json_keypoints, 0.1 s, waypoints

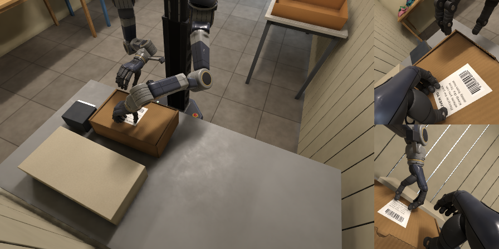R 430 1 945, 70 0 -72, 72 0 70, 60, tips 15 9 125, 21 84 126, 4 84 125, -12 85 121, -28 87 109. L 562 78 899, 0 3 -100, 0 100 3, 40, tips 15 -19 124, 21 -74 125, 4 -74 125, -12 -75 122, -27 -77 109. Base. Camera 986 517 1642, -55 -21 -81, -40 92 4
{"right": {"points": [346.5, 0.5, 1031.0, 401.7, 0.6, 917.2, 458.9, 0.8, 973.1], "thumb": [15.2, 9.0, 124.5], "index": [21.5, 83.8, 125.5], "middle": [4.1, 84.3, 125.5], "ring": [-12.1, 85.0, 121.5], "little": [-27.7, 87.0, 109.2]}, "left": {"points": [562.1, 73.9, 1019.4, 561.9, 108.1, 900.5, 562.0, 47.9, 898.4], "thumb": [15.0, -19.0, 124.1], "index": [20.9, -74.4, 125.1], "middle": [3.9, -74.0, 125.4], "ring": [-12.3, -75.3, 121.7], "little": [-27.5, -76.9, 109.2]}, "base": [0.0, 0.0, 0.000]}

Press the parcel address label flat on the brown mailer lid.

{"right": {"points": [351.1, -8.5, 1031.3, 402.4, -7.7, 915.7, 461.4, -7.4, 969.6], "thumb": [15.2, 8.8, 124.4], "index": [21.4, 84.0, 125.5], "middle": [4.2, 84.9, 125.5], "ring": [-12.1, 85.2, 121.5], "little": [-27.6, 86.9, 109.3]}, "left": {"points": [562.3, 73.6, 1014.7, 562.2, 110.4, 896.1, 562.1, 46.5, 893.5], "thumb": [15.1, -19.0, 124.1], "index": [21.0, -74.5, 125.2], "middle": [3.5, -79.7, 127.3], "ring": [-12.3, -75.1, 121.7], "little": [-27.4, -76.8, 109.2]}, "base": [-0.3, 0.0, 0.000]}
